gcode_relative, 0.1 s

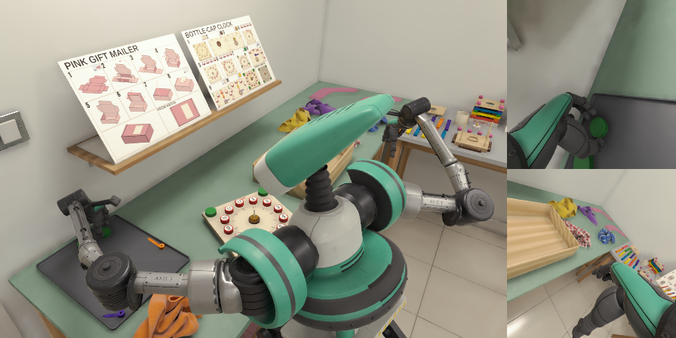R 223 -587 206, 1 2 -100, 65 -76 -1, 96, tips 15 -12 123, 21 106 124, 4 106 125, -13 107 122, -28 104 102. L 716 318 34, 0 0 -100, -85 52 0, 45, tips 15 -16 124, 24 -77 126, 6 -77 125, -10 -40 66, -22 -39 60. Base. Camera -239 528 824, 61 -57 -55, -68 -73 1

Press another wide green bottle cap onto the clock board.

T2 G91 G1 X-0.1 Y-0.3 Z-3.8 A0.0 B0.0 C0.0 S45.4
